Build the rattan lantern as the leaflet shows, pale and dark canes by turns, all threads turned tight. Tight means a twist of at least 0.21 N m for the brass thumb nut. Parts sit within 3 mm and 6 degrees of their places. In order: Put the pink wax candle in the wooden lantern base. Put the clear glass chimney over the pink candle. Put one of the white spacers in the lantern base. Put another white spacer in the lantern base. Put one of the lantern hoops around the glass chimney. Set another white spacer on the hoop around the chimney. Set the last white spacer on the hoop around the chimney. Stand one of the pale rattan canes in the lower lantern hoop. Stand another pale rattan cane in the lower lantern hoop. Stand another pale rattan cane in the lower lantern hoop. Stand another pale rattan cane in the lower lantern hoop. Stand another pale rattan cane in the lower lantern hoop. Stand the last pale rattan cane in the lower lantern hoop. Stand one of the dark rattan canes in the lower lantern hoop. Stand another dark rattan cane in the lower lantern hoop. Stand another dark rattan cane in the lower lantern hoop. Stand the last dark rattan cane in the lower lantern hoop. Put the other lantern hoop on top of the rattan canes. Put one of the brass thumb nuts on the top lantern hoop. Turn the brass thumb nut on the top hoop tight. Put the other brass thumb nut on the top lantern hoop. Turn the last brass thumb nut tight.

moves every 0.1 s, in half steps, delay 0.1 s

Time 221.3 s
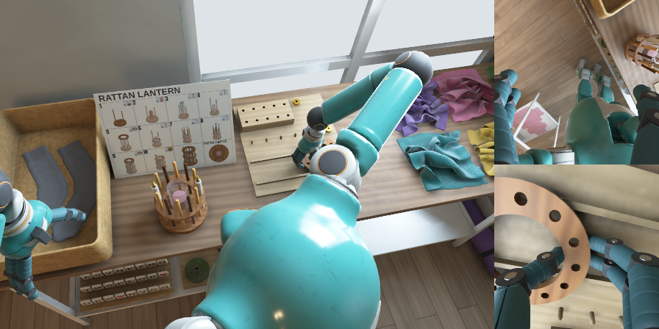C559 R564784426500600501412500452024t500479646i512520647m488520647e609667416 L423668302500600500540500592126t500575645i512426647m488426647e420646235

Rt500519492i500489496m500487495
R500494500t500523490i500484494m500482494
R496470500
R486444497
R465430493m500483493
R441430490
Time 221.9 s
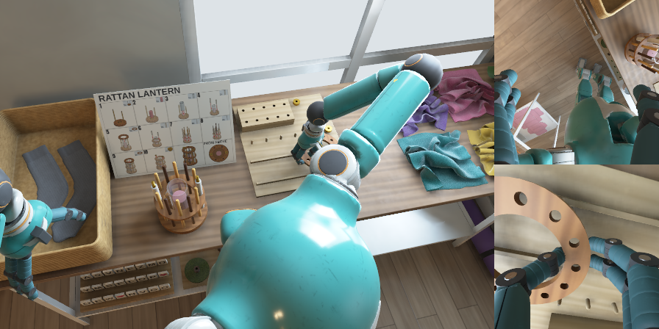C559 R562775425500600501412500452020t500482645i512519646m488519647e613665412 L423668302500600500540500592126t500575645i512426647m488426647e420646235

R423442487500502498500
R411454484
R410460479500502500500
R410460473
R413460468500502500500
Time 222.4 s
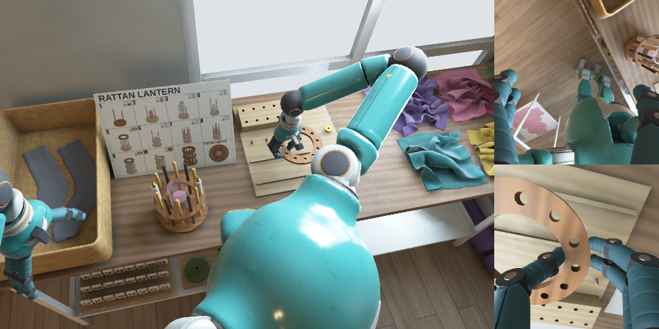C559 R540761421500600501411501454020t500482645i512519646m488519646e605665418 L423668302500600500540500592126t500575645i512426647m488426647e420646235

R415460464
R415460460
R418458458500502500500
R420458456
R420460456
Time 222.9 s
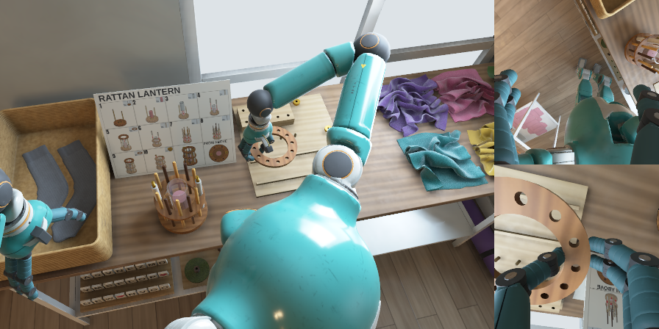C559 R516749410500600502411501455020t500482645i512519646m488519646e584665429 L423668302500600500540500592126t500575645i512426647m488426647e420646235

R418460456500502502500
R418460456
R420460456e404476497
R418458454500502500500e402476491
R418458456e407480485
